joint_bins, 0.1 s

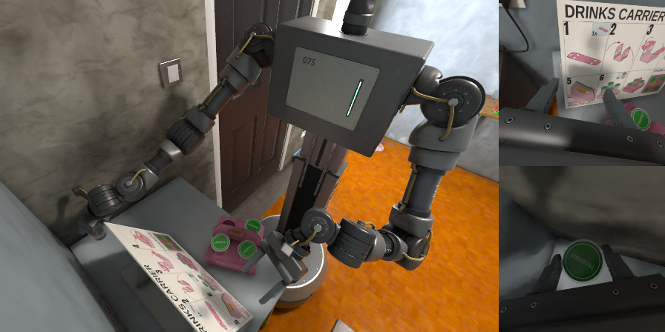R joints 42 17 -23 39 18 -63 57, 684 -504 852, 26 -54 -80, -90 -43 0, 64. L joints 19 16 -29 118 -50 -72 67, 533 90 994, 69 -28 -67, -38 -93 0, 72. Torso joints 872. Base. Camera 732 178 1581, -60 -41 -69, -60 80 6

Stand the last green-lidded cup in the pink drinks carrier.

128 128 128 128 128 128 128 145 128 128 129 128 127 128 128 167 128 128 128 128
